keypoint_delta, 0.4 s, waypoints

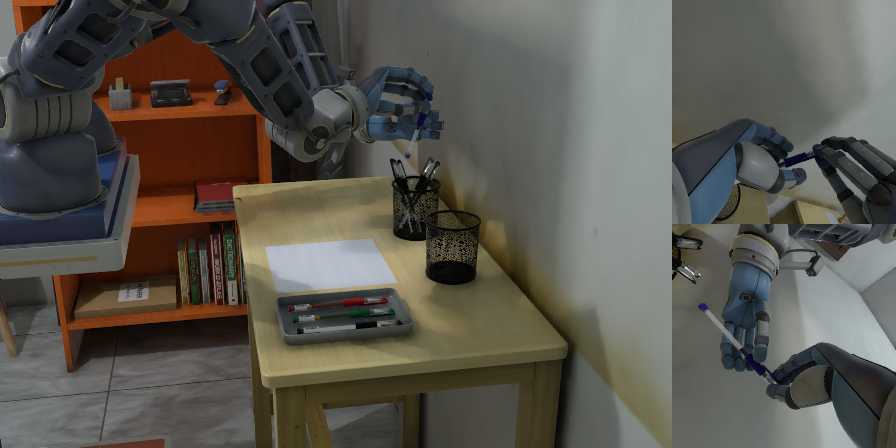R 126 265 1201, 97 20 13, 0 -55 84, 4, tips 13 32 104, 18 48 105, 3 49 105, -11 44 102. L 127 300 1232, 19 -20 -96, -98 -8 -18, 25, tips 13 -21 105, 18 -58 105, 3 -58 105, -10 -58 102. Camera 557, 0 36 93, 100 1 0

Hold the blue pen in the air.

R500500500501497503501502496t501512496i499493498m500495498r500501500 L500500500517502503484499498t501488499i501508498m500507497r501492501
